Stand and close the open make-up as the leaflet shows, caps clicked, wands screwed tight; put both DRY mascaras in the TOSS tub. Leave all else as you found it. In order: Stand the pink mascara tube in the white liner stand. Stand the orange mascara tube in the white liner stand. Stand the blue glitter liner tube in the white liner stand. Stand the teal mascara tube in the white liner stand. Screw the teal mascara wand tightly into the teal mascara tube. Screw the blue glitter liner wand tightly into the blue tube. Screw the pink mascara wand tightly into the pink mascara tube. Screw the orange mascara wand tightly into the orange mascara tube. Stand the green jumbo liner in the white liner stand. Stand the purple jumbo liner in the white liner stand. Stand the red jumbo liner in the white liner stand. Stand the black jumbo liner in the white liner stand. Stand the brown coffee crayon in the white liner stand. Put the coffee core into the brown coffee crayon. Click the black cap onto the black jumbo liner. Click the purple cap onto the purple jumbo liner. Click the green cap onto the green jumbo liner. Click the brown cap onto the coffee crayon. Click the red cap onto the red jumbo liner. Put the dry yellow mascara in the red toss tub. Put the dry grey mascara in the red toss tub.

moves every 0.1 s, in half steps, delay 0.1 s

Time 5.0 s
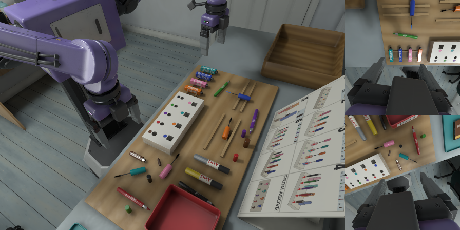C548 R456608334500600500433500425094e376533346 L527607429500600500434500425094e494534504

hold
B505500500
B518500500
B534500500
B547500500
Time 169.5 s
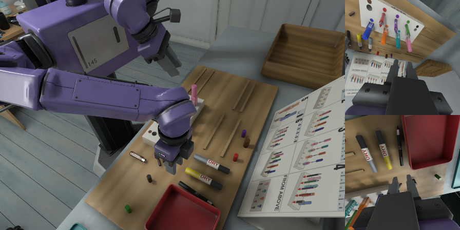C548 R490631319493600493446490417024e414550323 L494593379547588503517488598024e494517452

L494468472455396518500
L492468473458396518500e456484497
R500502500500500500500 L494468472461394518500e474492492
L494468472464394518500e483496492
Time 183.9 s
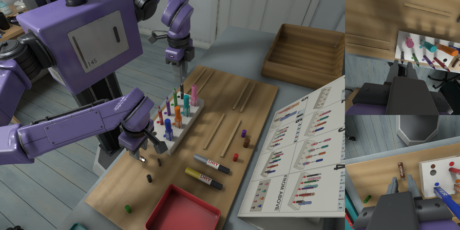C548 R461638337485599509551500586028e389583308 L496616398500600500450500414024e503520470

hold
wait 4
R500500497
hold
hold
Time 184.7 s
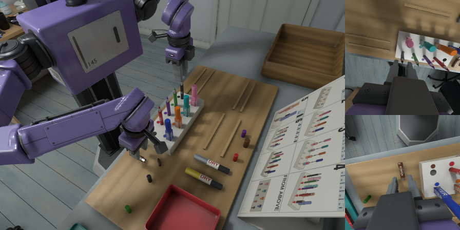C548 R462638337485598509551500586028e389583308 L496616398500600500450500414024e503520471

hold
hold
R499520501
R499542501
R497556500e502536504
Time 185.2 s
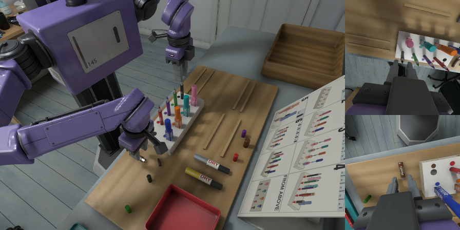C548 R461639337485599509551500586028e389585308 L496616398500600500450500414024e503520471

R499554499
R500538500500502500500
hold
hold
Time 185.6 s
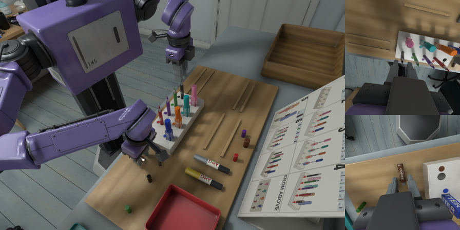C548 R461647337485598509551500586028e389589309 L496616398500600500450500414024e503520471

hold
hold
R500500500500500500472
hold
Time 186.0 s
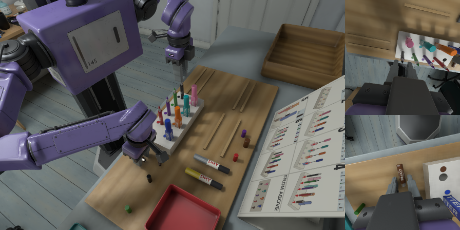C548 R461648337485598509551500586028e389589309 L496616398500600500450500414024e503520471

hold
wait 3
R499468499493502499500
R496438496484506496500
R493414490454516490500
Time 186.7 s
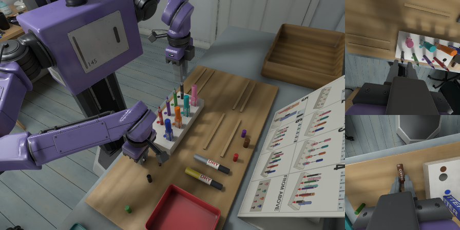C548 R461645337485599507552501586014e389586308 L496616398500600500450500414024e503520471

R488410486429526482500e506426497
R488418489409532471500e521418504
R493426493403532460500e538416512
R503438503404528447500e556414520
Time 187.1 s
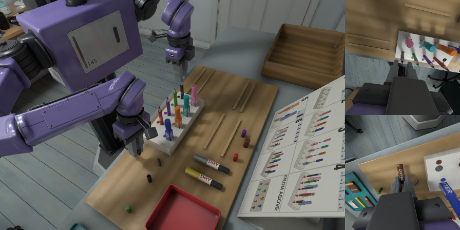C548 R460633335493597478562522575014e390577308 L496615398500600500450500414024e503520471

R514446514408522437500e579414531
R528460529416508426500e599422544
R538474547424494417500e625416569
R547494570440474412500e644414601
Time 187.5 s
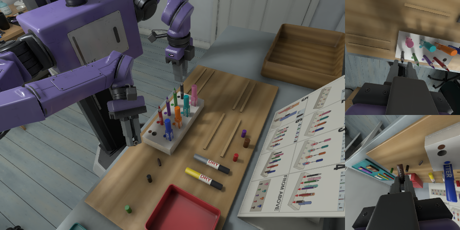C548 R462623337519566427582530549014e406561315 L496615398500600500450500414024e503520471

R553512586453458413500e662420640
R548526589467450427500e654440660
R539530581479452444500e625472647
R524522556491466466500e577492598
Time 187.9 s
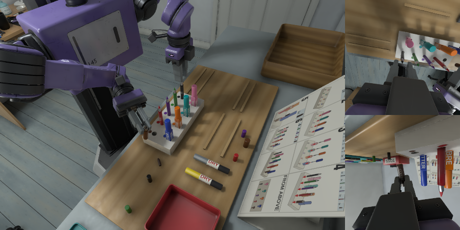C548 R469624349554530422580509559014e426551332 L496616398500600500450500414024e503520471

hold
R503506508500492494500
hold
hold
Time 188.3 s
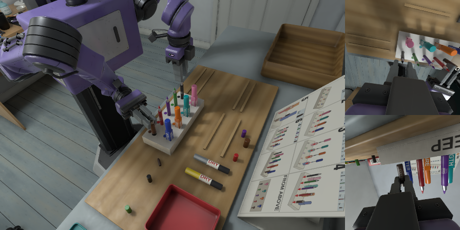C548 R472627356569518430571500570014e435550345 L496615398500600500450500414024e503519471

hold
R500502503
R500508500
R500512500501500499500
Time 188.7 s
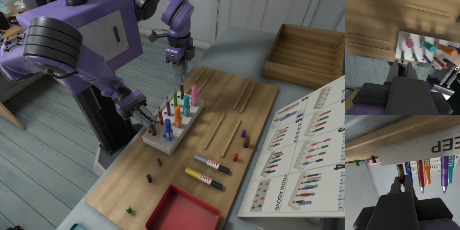C548 R472628356570517430571500571014e435550345 L496616398500600500450500414024e503519471

R500516500
hold
hold
hold
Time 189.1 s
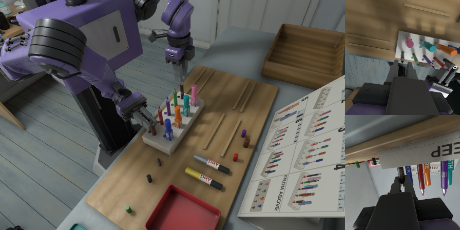C548 R472630356570517430571499571014e437551346 L496615398500600500450500414024e503519471

L500500500
R500500500
hold
R500506500
R500518500
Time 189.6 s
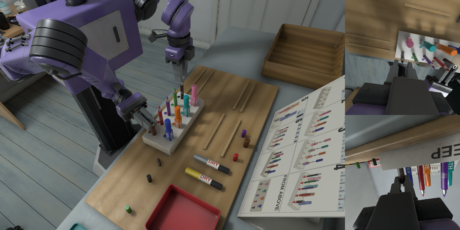C548 R472630356570517430571499571014e437552346 L496615398500600500450500414024e503519471

R500528500
R500534500
R500530500
hold
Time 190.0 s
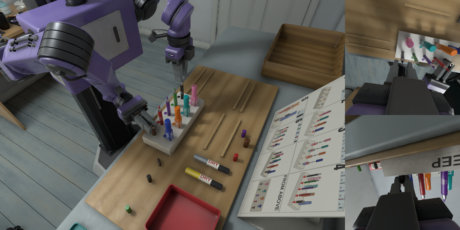C548 R472635356570517430571499571014e440555348 L496615398500600500450500414024e503519471

hold
hold
hold
R500500500500500500513
hold
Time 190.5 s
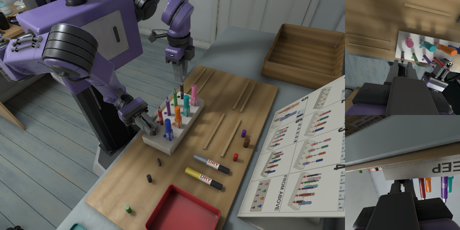C548 R472636356570517430571499571014e440556349 L496615398500600500450500414024e503519471

hold
hold
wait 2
R500474500e484484485
R501450499503502503500e465464467
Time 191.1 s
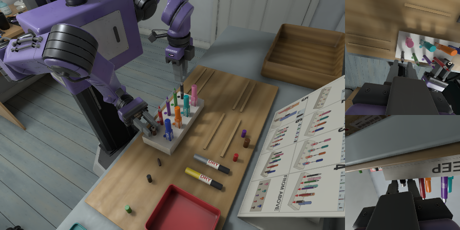C548 R472636356570517430571499571027e440556349 L496616398500600500450500414024e503519471

R502428486514504508500e420450416
R506422473532506516500
R509434453554510527500
R514452442573512536500e291478357
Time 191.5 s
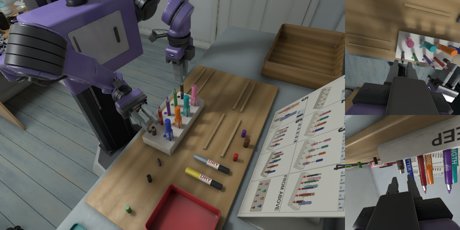C548 R473624352564533431574495567027e423547332 L496616398500600500450500414024e503520471

R517476439585514542500e299506383
R517496442587514544500e334528416
R517516442589520546500e384540445
R514534442588524550500e435546463
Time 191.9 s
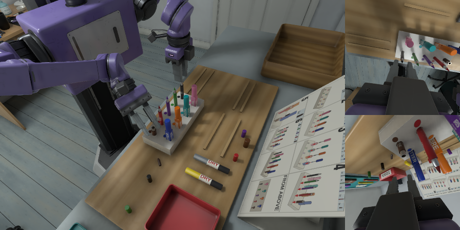C548 R475622343547571448582487556027e399548317 L496615398500600500450500414024e503520471

R511558442583528554500e484550476
R509578445578528555500e521556484
R507580455565526548500e539554491
R506568464551520540500
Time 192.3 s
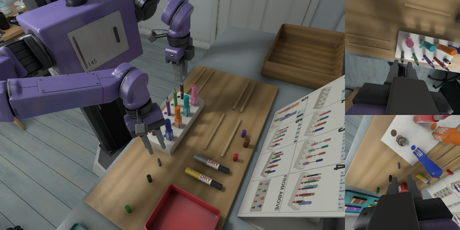C548 R477633332511598487593494535027e395558312 L496615398500600500450500414024e503520471

R502544480532514525500
hold
hold
hold
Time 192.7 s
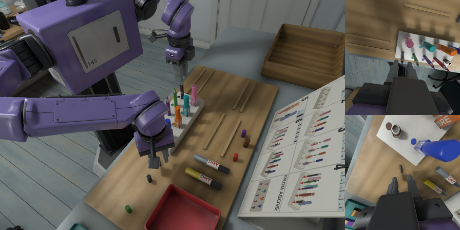C548 R478639330500600500596500529027e399561312 L496616398500600500450500414024e503519471

hold
hold
R499522499500500500493
R499542499
R499556499
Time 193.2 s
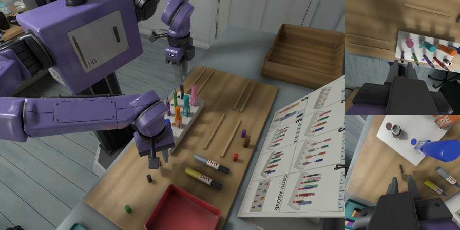C548 R477640330500600500596500529020e399563312 L496616398500600500450500414024e503519471

R499554499
R500538500
hold
hold
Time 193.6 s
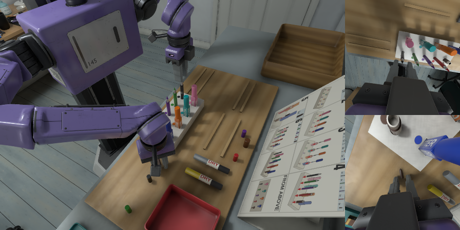C548 R477648330500600500596500529020e400565312 L496616398500600500450500414024e503519471

hold
hold
R500500500500500500487
hold
